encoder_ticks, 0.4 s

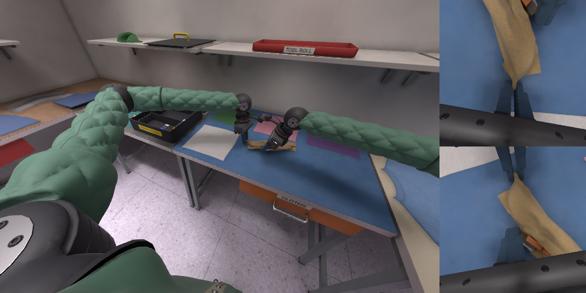R joints 85 33 -91 109 87 -64 -8, 714 56 792, 5 40 -91, 99 -11 1, 0. L joints 89 47 -96 108 92 -74 -43, 753 161 777, 1 -19 -98, -98 21 -5, 7. Torso joints 501. Base. Camera 141 36 1268, 69 31 -66, 41 -91 0
3017,2424,1014,3294,3043,1320,1956,0,3063,2584,960,3272,3098,1201,1561,7,501,0,0,2048

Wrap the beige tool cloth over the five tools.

3040,2454,1039,3290,3116,1288,1865,30,3062,2584,960,3271,3098,1201,1560,8,502,0,0,2048
